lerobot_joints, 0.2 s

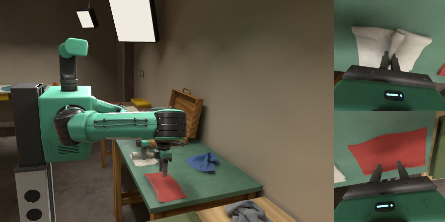R joints 103 39 -117 121 -91 69 -102, 470 -154 77, 0 0 -100, 3 -100 0, 44. L joints 59 45 -77 124 67 -93 79, 441 166 14, 0 -1 -100, 7 -100 0, 8. Torso joints 648. Base. Camera 150 -1209 648, 29 93 -24, 96 -29 3
{"right_j1.pos": 102.7, "right_j2.pos": 39.2, "right_j3.pos": -116.8, "right_j4.pos": 121.1, "right_j5.pos": -91.4, "right_j6.pos": 69.2, "right_j7.pos": -101.9, "right_grip.pos": 40, "left_j1.pos": 58.8, "left_j2.pos": 45.2, "left_j3.pos": -77.2, "left_j4.pos": 123.6, "left_j5.pos": 66.6, "left_j6.pos": -93.2, "left_j7.pos": 79.3, "left_grip.pos": 8, "t1.pos": 648.2, "forward.pos": 0.0, "left.pos": 0.0, "turn_left.pos": 0.0}

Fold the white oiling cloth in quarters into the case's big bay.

{"right_j1.pos": 102.7, "right_j2.pos": 39.2, "right_j3.pos": -116.8, "right_j4.pos": 121.1, "right_j5.pos": -91.3, "right_j6.pos": 69.2, "right_j7.pos": -101.9, "right_grip.pos": 40, "left_j1.pos": 58.9, "left_j2.pos": 45.1, "left_j3.pos": -77.2, "left_j4.pos": 123.6, "left_j5.pos": 66.7, "left_j6.pos": -93.5, "left_j7.pos": 79.4, "left_grip.pos": 5, "t1.pos": 647.9, "forward.pos": 0.1, "left.pos": 0.1, "turn_left.pos": 0.0}
